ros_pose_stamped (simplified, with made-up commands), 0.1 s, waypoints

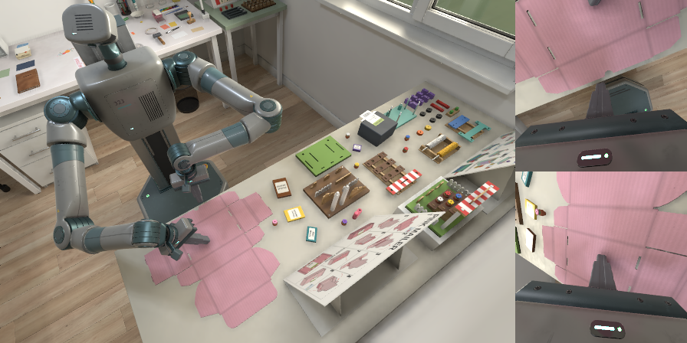R 646 -26 16, 1 51 -86, 1 -86 -51, 0. L 480 31 28, 0 0 -100, -25 -97 0, 0. Base. Camera 1110 -30 941, -53 28 -80, 54 84 -6
right_pose: {position: {x: 0.6465, y: -0.0261, z: 0.0155}, orientation: {x: -0.964, y: -0.002, z: -0.004, w: 0.267}}
right_gripper: {position: 0.0000}
left_pose: {position: {x: 0.4803, y: 0.0307, z: 0.0275}, orientation: {x: -0.992, y: 0.124, z: -0.001, w: 0.000}}
left_gripper: {position: 0.0000}
base: {forward: 0.0000, left: 0.0000, turn_left: 0.000}

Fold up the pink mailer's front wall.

right_pose: {position: {x: 0.6454, y: -0.0265, z: -0.0040}, orientation: {x: -0.967, y: -0.001, z: 0.001, w: 0.255}}
left_pose: {position: {x: 0.4971, y: 0.0310, z: 0.0283}, orientation: {x: -0.993, y: 0.118, z: 0.002, w: 0.002}}
left_gripper: {position: 0.0002}
base: {forward: -0.0001, left: -0.0001, turn_left: -0.001}
